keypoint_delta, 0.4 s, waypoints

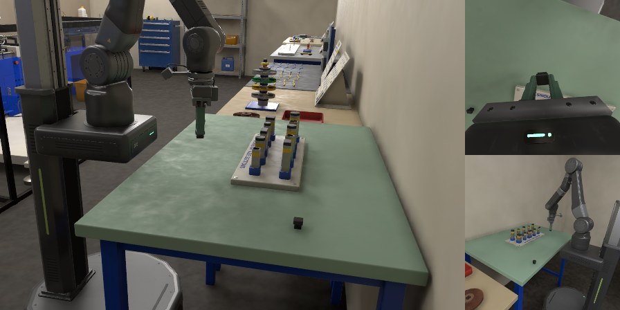R -77 310 1086, -1 100 0, -14 0 99, 24. Base. Camera 431, 1 33 94, 100 -3 0

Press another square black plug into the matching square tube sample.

R624474575496501524509501477
